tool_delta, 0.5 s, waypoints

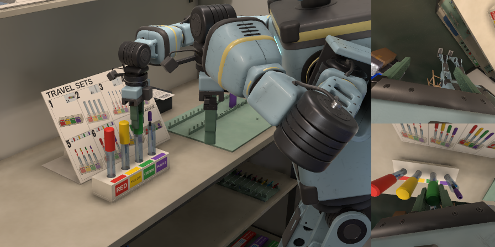R -138 618 1433, 1 100 -1, 29 0 96, 29. L 53 426 973, 0 100 0, 5 0 100, 110. Base. Camera 807, 0 40 92, 100 -1 0

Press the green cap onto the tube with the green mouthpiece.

R500500522500500500471 L500500500 B500500500
